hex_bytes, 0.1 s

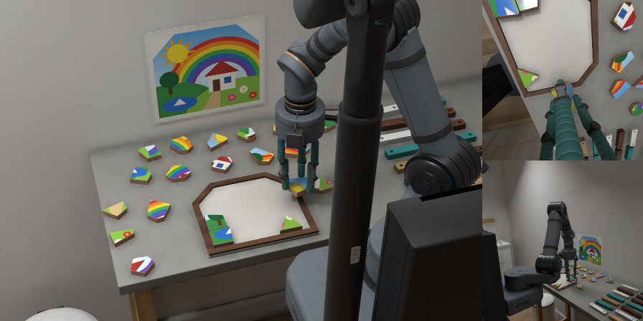R 100 1103 1240, 1 100 0, -73 1 68, 44. Base. Camera 1947, -1 64 77, 100 2 0

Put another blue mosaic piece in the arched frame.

8BC93380C7FF80C7ABB99800800800
